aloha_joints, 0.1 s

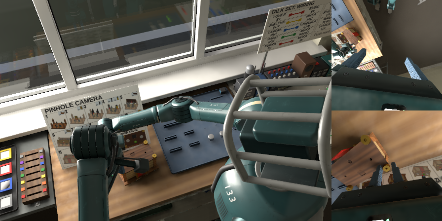R joints 64 17 -71 47 -116 81 -89, 592 -181 101, 0 0 -100, 89 46 0, 27. L joints 122 34 -79 93 -60 115 -112, 390 147 566, 0 0 -100, 0 100 0, 110. Torso joints 499. Base. Camera 171 393 1226, 19 -60 -77, -96 -28 -2
[2.122, 0.601, -1.382, 1.627, -1.043, 2.011, -1.949, 1.00, 1.110, 0.300, -1.233, 0.826, -2.020, 1.410, -1.557, 0.24, 0.499, 0.000, 0.000, 0.000]

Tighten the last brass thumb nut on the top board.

[2.121, 0.603, -1.382, 1.630, -1.043, 2.009, -1.948, 1.00, 1.111, 0.300, -1.241, 0.825, -2.017, 1.405, -2.023, 0.24, 0.500, 0.000, 0.000, 0.000]
